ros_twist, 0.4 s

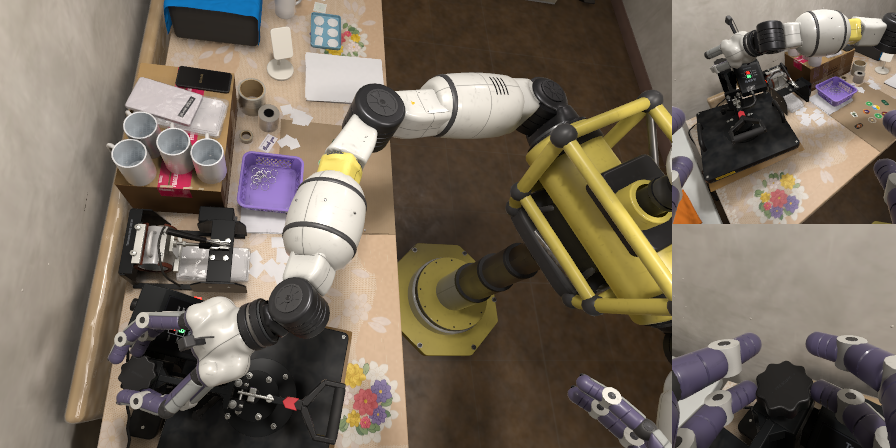R 1157 -139 388, 90 -10 -42, -10 -99 1, 45, tips 29 -35 234, 29 35 234, -29 42 236, -29 -43 237. L 595 274 602, 44 -77 -46, -88 -47 -6, 202, tips 29 117 235, 29 -117 234, -29 -117 234, -29 117 234. Camera 954 -25 1245, -29 -25 -92, -89 43 16

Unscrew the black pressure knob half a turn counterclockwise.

right_twist: {linear: {x: -0.002, y: -0.003, z: -0.002}, angular: {x: 0.01, y: 0.01, z: 0.73}}
right_gripper: {position: 0.045}
right_thumb: {thumb_x: 0.000, thumb_y: 0.000, thumb_z: 0.000}
right_index: {index_x: 0.000, index_y: 0.000, index_z: 0.000}
right_middle: {middle_x: 0.000, middle_y: -0.013, middle_z: -0.004}
right_ring: {ring_x: 0.000, ring_y: 0.015, ring_z: -0.007}
left_twist: {linear: {x: 0.000, y: -0.001, z: 0.000}, angular: {x: 0.00, y: 0.00, z: 0.00}}
left_gripper: {position: 0.202}
left_thumb: {thumb_x: 0.000, thumb_y: 0.000, thumb_z: 0.000}
left_index: {index_x: 0.000, index_y: 0.000, index_z: 0.000}
left_middle: {middle_x: 0.000, middle_y: 0.000, middle_z: 0.000}
left_ring: {ring_x: 0.000, ring_y: 0.000, ring_z: 0.000}
